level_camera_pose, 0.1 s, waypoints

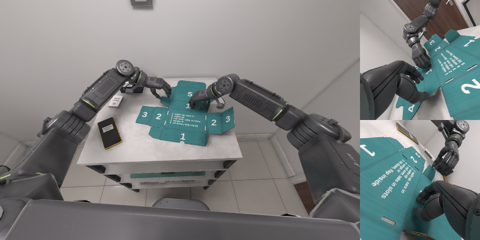R 87 494 432, 0 100 7, -96 -3 29, 15, tips 13 29 102, 17 56 104, 4 58 105, -10 59 102, -23 62 92. L -76 448 466, 34 94 2, -94 34 -1, 29, tips 12 -18 105, 18 -60 105, 3 -60 105, -10 -60 102, -23 -62 92. Base. Camera 1357, 0 81 59, 100 0 0
R522623358500600507404497529015t500500500i500500500m500500500r500500500l500500500 L481612366534594502406534499029t500500500i500500500m500500500r500500500l500500500 B500500500

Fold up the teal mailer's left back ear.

R523627358501600506404499529026t500492502i501502501m500501501l499499501 L474618368534594500406534499016t503486496
